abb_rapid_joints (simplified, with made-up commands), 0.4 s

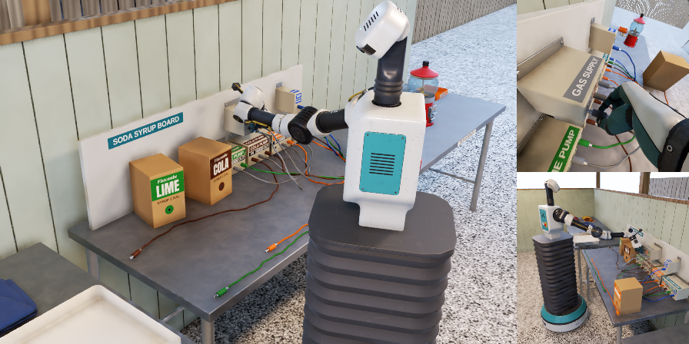R joints 50 38 33 -16 -70 104, 484 -730 207, 33 -20 -92, -50 -87 1, 2, tips 11 35 124, 16 60 125, 7 45 62, -10 43 56, -22 42 51. Torso joints 432. Base. Camera -5 1319 1053, 20 -87 -44, -97 -23 1
MoveAbsJ [49.7,37.6,32.6,-16.5,-70.2,104.4], v10, fine, tool0;
g_MoveTo 2.1;
Set_thumb [11.4,35.1,123.7];
Set_index [15.6,59.6,125.3];
Set_middle [6.8,44.8,62.4];
Set_ring [-10.4,43.1,55.9];
Set_little [-21.9,41.8,50.6];
Set_torso [432.5];
Set_base [0.0,0.0,0.0];

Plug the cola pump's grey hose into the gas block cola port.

MoveAbsJ [52.8,36.9,27.9,-18.4,-68.1,105.4], v50, fine, tool0;
g_MoveTo 0.0;
Set_thumb [18.7,58.3,114.7];
Set_index [19.8,35.6,114.3];
Set_middle [6.8,44.9,62.3];
Set_ring [-10.3,42.6,55.6];
Set_little [-21.5,41.7,50.5];
Set_base [0.2,0.1,0.0];
